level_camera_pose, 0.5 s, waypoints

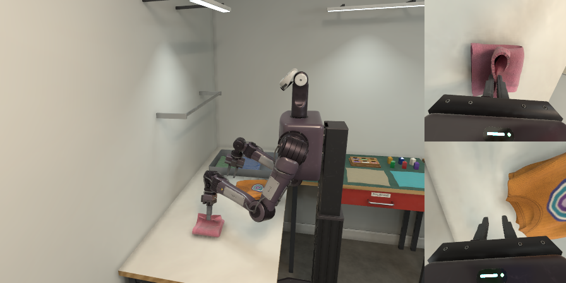R 87 771 1719, -25 97 7, 93 26 -25, 30. L -48 860 1392, -9 92 -37, -24 -38 -89, 6. Base. Camera 1713, -1 31 95, 100 4 0
R522693680475597507593526475030 L488715598491592463476462411006 B500500500

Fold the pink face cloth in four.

L489718600489591461477459412004
